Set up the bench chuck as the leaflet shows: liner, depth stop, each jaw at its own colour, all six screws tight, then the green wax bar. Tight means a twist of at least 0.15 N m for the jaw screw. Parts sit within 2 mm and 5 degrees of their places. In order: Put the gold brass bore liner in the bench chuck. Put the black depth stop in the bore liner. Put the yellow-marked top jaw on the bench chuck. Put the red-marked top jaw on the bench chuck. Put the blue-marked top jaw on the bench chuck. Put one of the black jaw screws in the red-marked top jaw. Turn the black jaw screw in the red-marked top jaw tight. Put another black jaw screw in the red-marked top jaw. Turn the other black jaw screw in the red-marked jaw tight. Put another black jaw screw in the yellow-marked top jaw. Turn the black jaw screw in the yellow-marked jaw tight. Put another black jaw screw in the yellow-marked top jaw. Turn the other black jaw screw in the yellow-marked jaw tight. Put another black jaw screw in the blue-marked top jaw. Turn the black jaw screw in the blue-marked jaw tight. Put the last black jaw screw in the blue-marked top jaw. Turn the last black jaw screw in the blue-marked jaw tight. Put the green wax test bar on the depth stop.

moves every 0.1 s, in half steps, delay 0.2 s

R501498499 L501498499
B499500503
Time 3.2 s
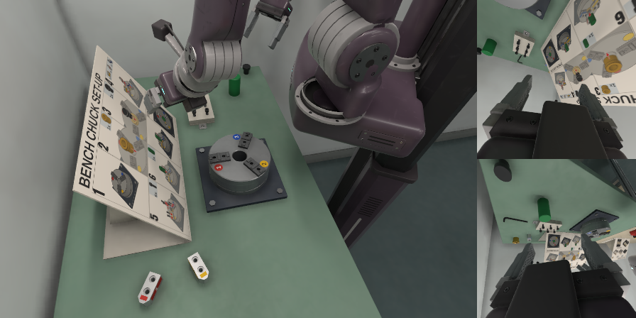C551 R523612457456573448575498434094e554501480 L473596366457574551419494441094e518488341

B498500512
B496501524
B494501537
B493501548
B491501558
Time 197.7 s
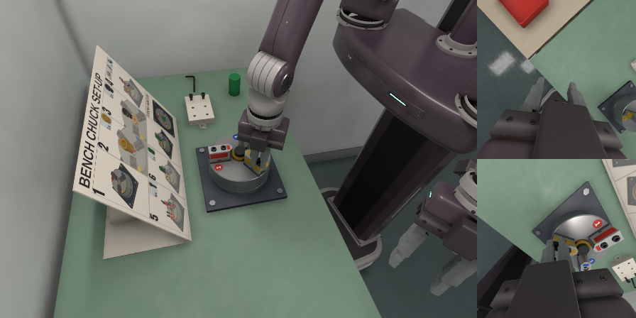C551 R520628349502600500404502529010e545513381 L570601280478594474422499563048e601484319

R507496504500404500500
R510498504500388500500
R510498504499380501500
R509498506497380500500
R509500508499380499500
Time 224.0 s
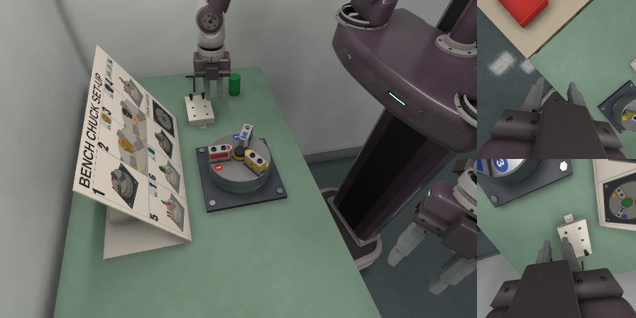C551 R489634419502600499400502495023e522516423 L570601281478594474422499563048e601484318

R467536577501510501500
R478536554
R488536533501504501500
R493530516
R500522506
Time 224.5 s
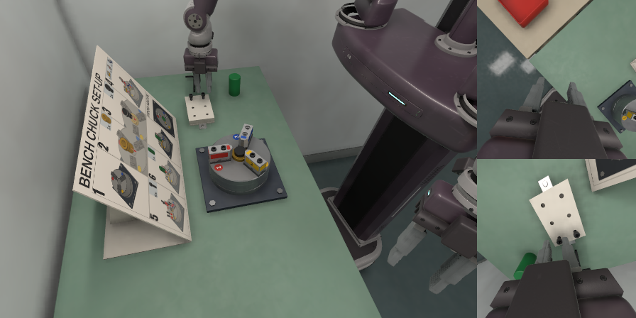C551 R481644435502600499400502502023e516526434 L570601281478594474422499563048e601484318

R501510501
hold
hold
hold
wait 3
R501498499
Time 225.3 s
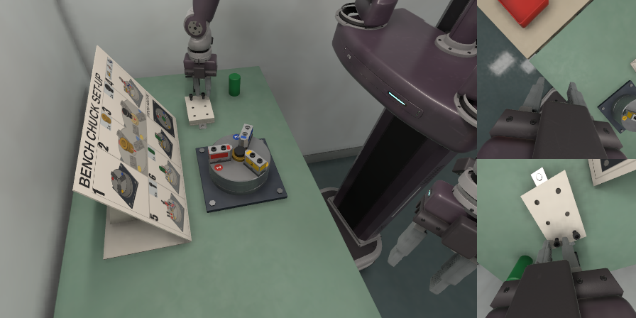C551 R481647436502600499400502503023e515529434 L570601281478594474422499563048e601484318

hold
R501498499
hold
hold
R503498500500500500476
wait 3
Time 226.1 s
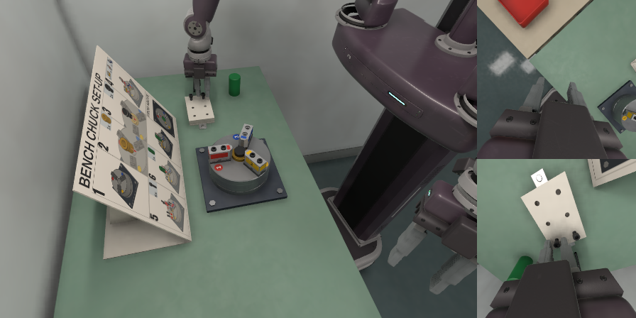C551 R481647436502600499400502503012e515529434 L570601281478594474422499563048e601484318

R501496501
R501488501
R503478500
R503472500
R504470496500496500500
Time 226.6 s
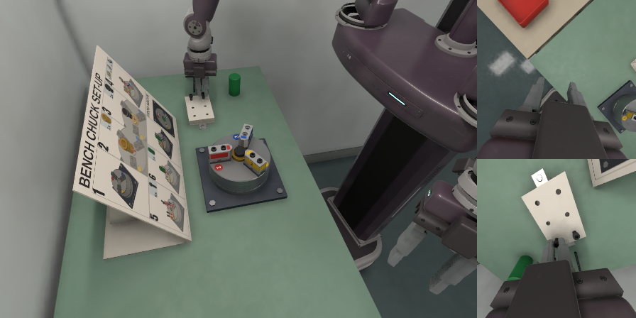C551 R481646436502600499400502503011e516527434 L570601281478594474422500563048e601484318

R513464481500486500500
R524458462500474500500
R538452442500458500500
R547448426499446499500
R550446418499436499500
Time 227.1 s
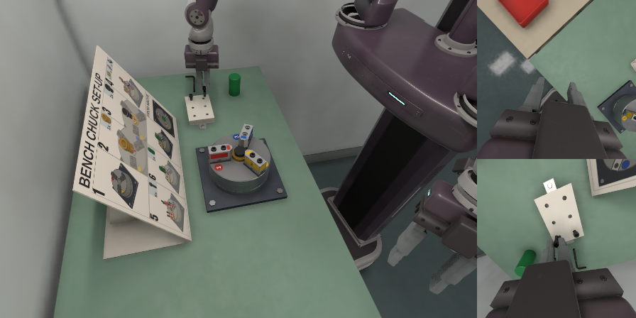C551 R484636430501600500401501489010e521517429 L570601281478594473422500563048e601485319

R553448415499426499500
R556448412499418499500
R556450412499416499500
R554450413499416499500
R554452413499416499500
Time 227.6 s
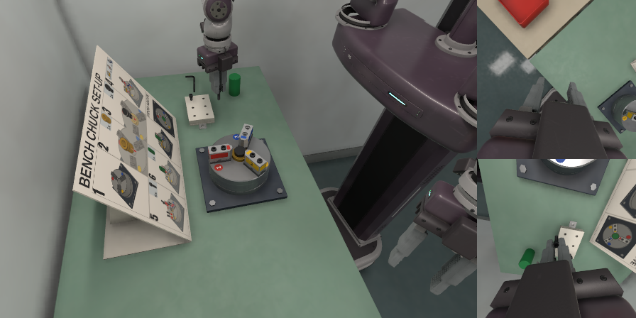C551 R498622408501600501428501430010e533504415 L570601280478594474422500563048e601485319

R554456413497422497500
R552466416497428497500
R545488429499440499500
R536510443499454499500
R522524466499472499500
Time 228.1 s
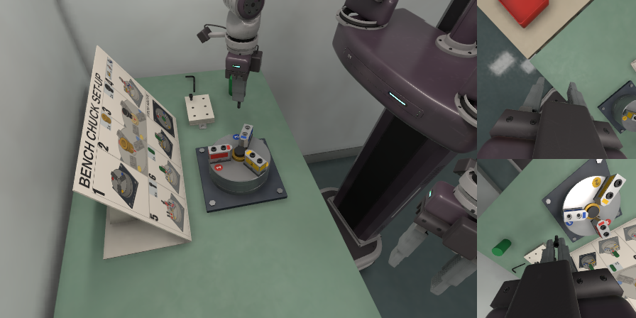C551 R511612386501600501492501400010e545497404 L570601280478594474422499563048e601485319

R508528486499486499500
R503522497
R501512501
R501504501
hold
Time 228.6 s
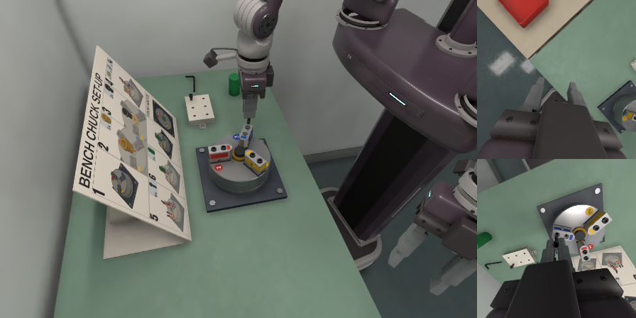C551 R515618379502600501510501400010e543501400 L570601280478594474422499563048e601485318

hold
hold
hold
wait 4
R501498504
hold
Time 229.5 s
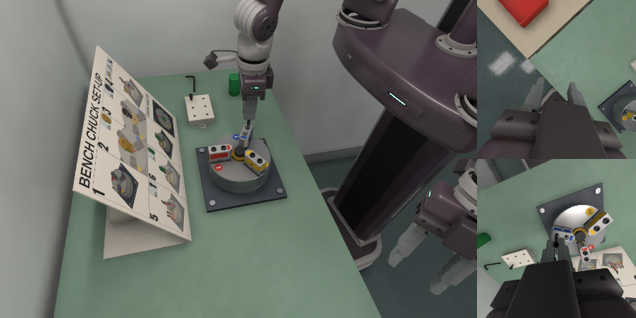C551 R515618379502600501510501400010e543501400 L570601280478594474422499563048e601485318

hold
hold
R501500501
R501506501
R500510500
R500510500
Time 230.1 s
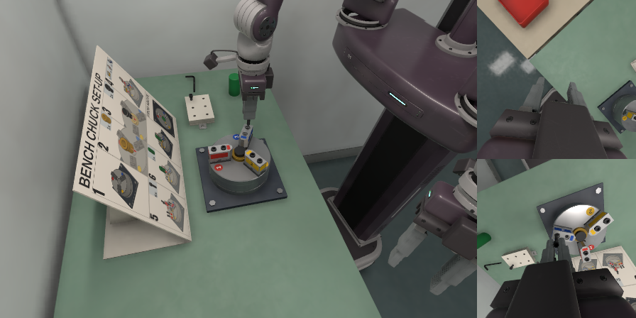C551 R515619380502600501510501400010e543501400 L570601280478594474422499563048e601485318

R501510501
R501510501499500501500
R501510501
R503510503
R501510501
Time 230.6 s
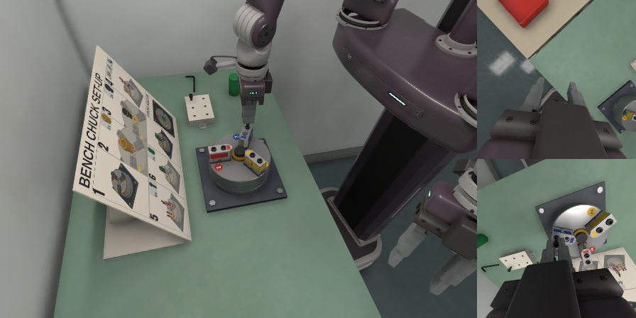C551 R515622379501600500510500400010e542503399 L570601280478594474422499563048e601485318

R500510503
R500510503
R501508501
R501508501
R503510503
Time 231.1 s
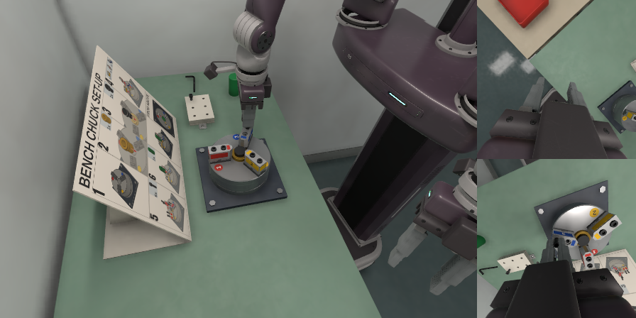C551 R515625379501600500510500400010e540506398 L570601280478594474422499563048e601485318

R503510503
R501510501
R501510501
hold
R501498504
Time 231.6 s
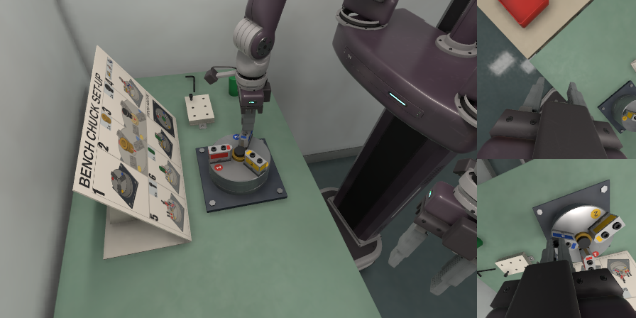C551 R514627379501600500510500400011e539507397 L570601280478594474422499563048e601485318

hold
hold
hold
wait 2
R503498506500534500500
R503498506500568500500
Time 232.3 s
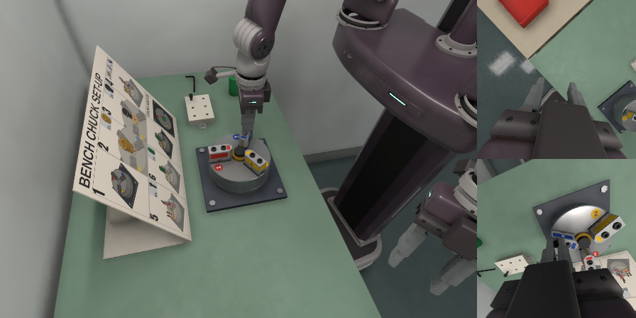C551 R514627379501600500510500400010e539507397 L570601280478594474422499563048e601485318

R504498507501594499500
R504498507501608499500
R504498507501616499500
R504498507501618499500
R503498506501618499500
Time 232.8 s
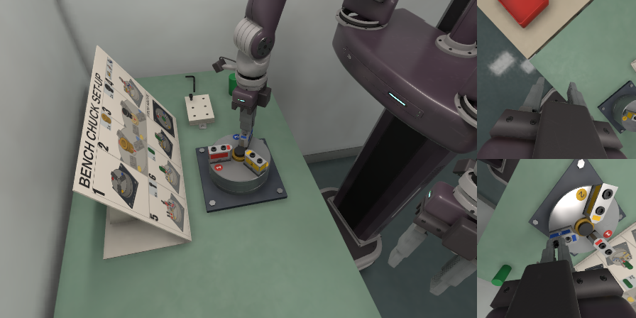C551 R515628379501600500449500414010e539507397 L570602280478594474422499563048e601484318

R503498506501616499500
R503498506501618499500
R503500506501618499500
R503500506501618499500
R503500506500616500500
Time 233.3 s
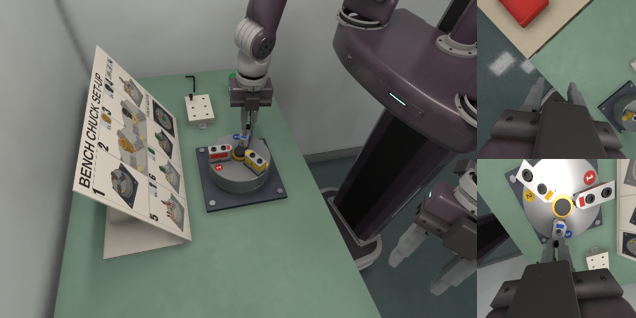C551 R515628379501600500401501516010e539507397 L570602280478594474422499563048e601484318

R501500504500618500500
R501500504501618499500
R501500504501618499500
R501500504500616500500
R501500504500618500500
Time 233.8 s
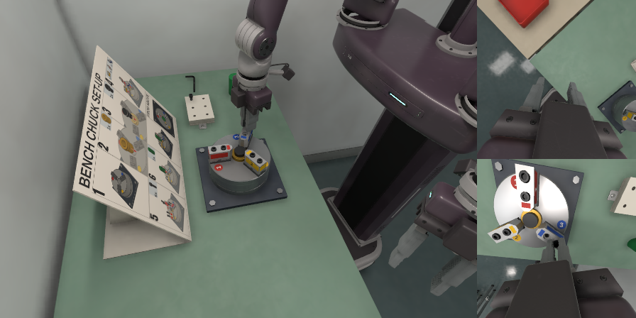C551 R515628379501600501467500594010e539507397 L570601280478594474422499563048e601485319

R501500504500616500500
R500500506500618500500
R500500506501618499500
R500500506501616499500
R500500506500616500500
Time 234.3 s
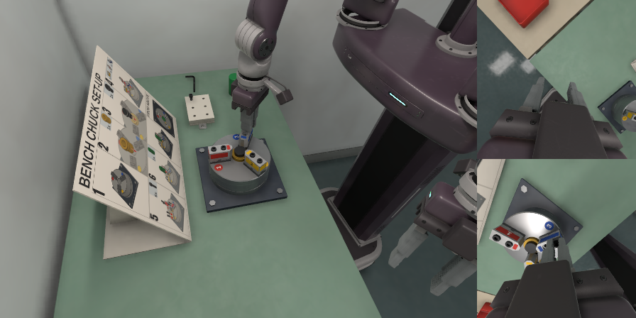C551 R515628379501600500568499574010e539507397 L570602280478594474422499563048e601485319

R500500506500618500500
R501500507501618499500
R501500507503616500500
R501500507503608500500
R501500507501570499500
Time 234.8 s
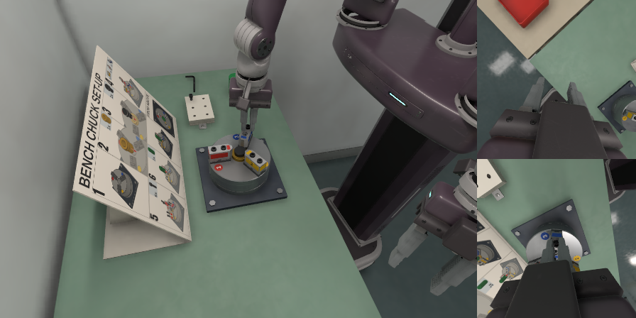C551 R515628379501600500597499476010e539507397 L570602280478594474422499563048e601484319

hold
hold
hold
R503498508500468500514
R503496508500432500506
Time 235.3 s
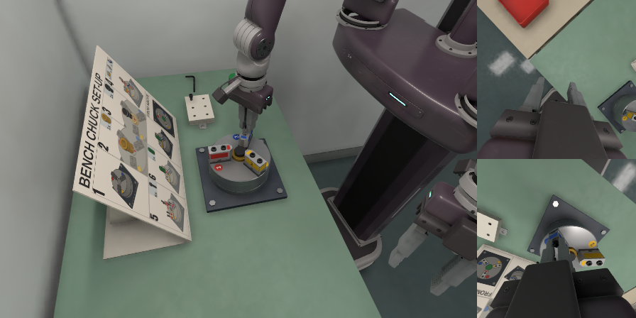C551 R515628379501600500579499439010e539507397 L570602280478594474422499563048e601484319

R503496508501404501500
R501498504501388501500
R501498501500382500500
R503498500500380500500
R501498501500378500500
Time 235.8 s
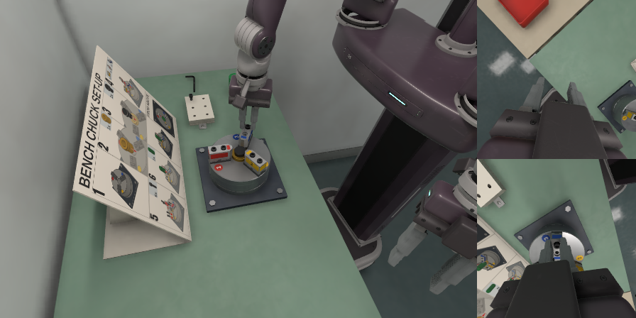C551 R515627380501600500599499510016e539507397 L570601281478594474422499563048e601485318

R501500501500380500500
R501498501499380499500
R503498503499380499500
R500498503500378500500
R501500501500378500500
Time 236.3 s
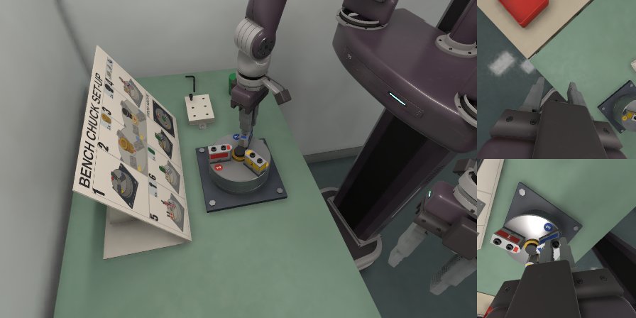C551 R515627380501600500534499594016e539507397 L570601280478594474422499563048e601485318

R501500501500378500500
R501498501499380501500
R501498501497380500500
R503498503500380500500
R500498503500380500500
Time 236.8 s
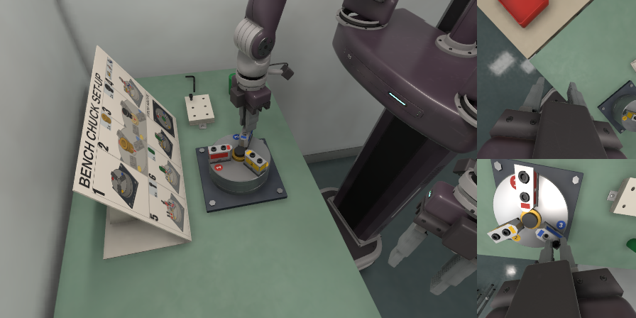C551 R515627379501600500430501571016e539507397 L570601280478594474422499563048e601485318

R501498501500378500500
R501500501499378501500
R503500503499380501500
R501498504500380500500
R501498501500380500500
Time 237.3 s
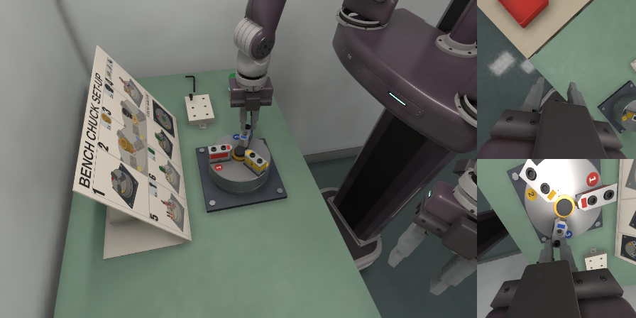C551 R515627379501600500402501478016e539507397 L570601280478594474422499563048e601485318

R501498501499380501500
R501498501499380501500
R501498501500378500500
R503498503500388500500
R501502501499430499500
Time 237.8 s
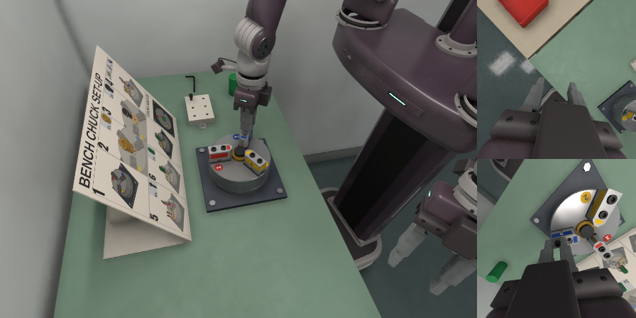C551 R515627380501600501488501401016e539507397 L570601280478594474422499563048e601485318

R501504501499474499500
R500506503
R501506501
hold
hold
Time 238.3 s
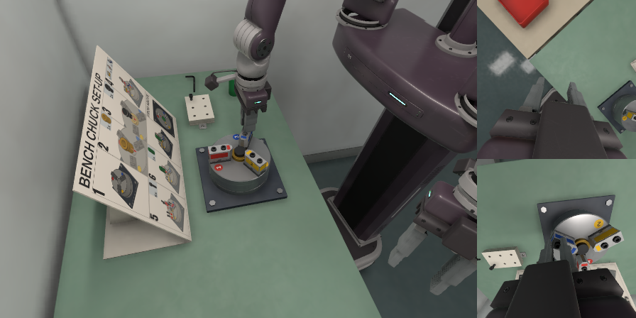C551 R515628380502600500531500405016e539508397 L570601280478594474422499563048e601485318

hold
R501496501
R503492503
R501492501
hold
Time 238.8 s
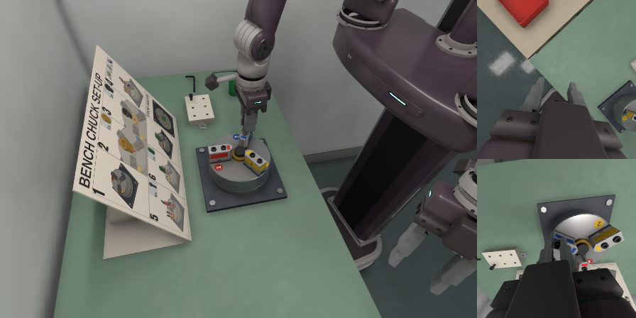C551 R515628379502600500530500405016e539507397 L570602280478594474422499563048e601485318

hold
hold
R501498501500534500483
R501498501501570501500
R501498501501596501500
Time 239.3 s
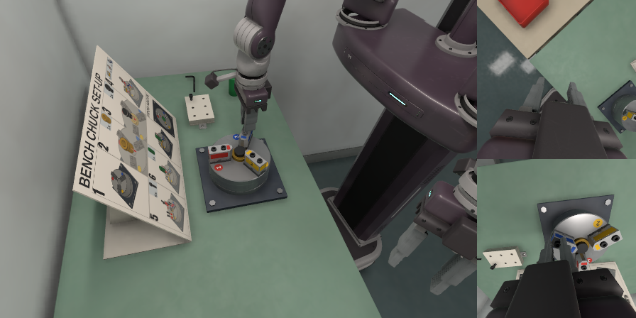C551 R515627379502600500528500404016e539507397 L570601280478594474422499563048e601485318

R501498504500612500500
R501498504500618500500
R501498504500620500500
R501498504500622500500
R501498504501620499500
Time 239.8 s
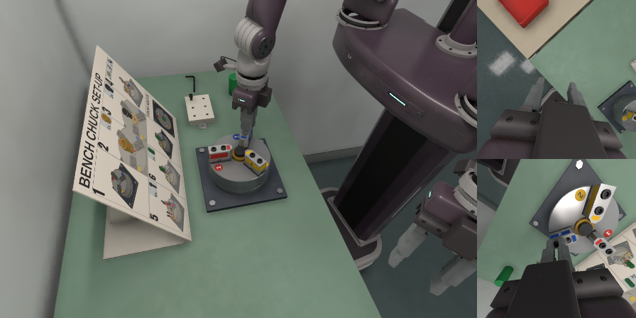C551 R515627379501600500437501423010e539507397 L570602280478594474422499563048e601484318

R501498504501622499500
R501498504501622499500
R501498504501620499500
R501498504501620499500
R501498504500620500500
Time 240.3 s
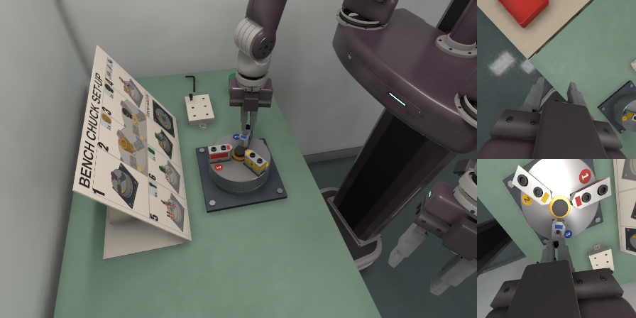C551 R515627379501600500401501512010e539507397 L570601280478594474422499563048e601484318

R503498506500622500500
R503498506501620499500
R503498506501622499500
R501498504500620500500
R501498504500620500500
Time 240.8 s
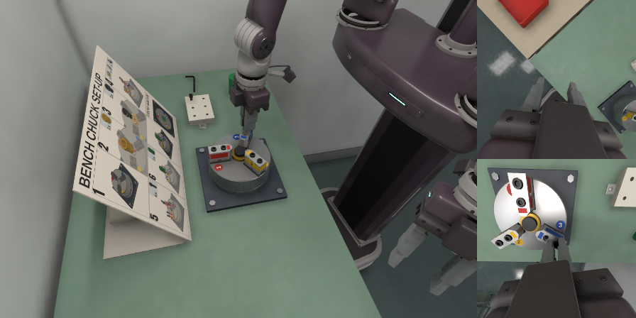C551 R515627379501600501479500598010e539507397 L570602280478594474422499563048e601484318

R501498504500622500500
R501498504500622500500
R501498504500618500500
R501498504500620500500
R501498504500620500500
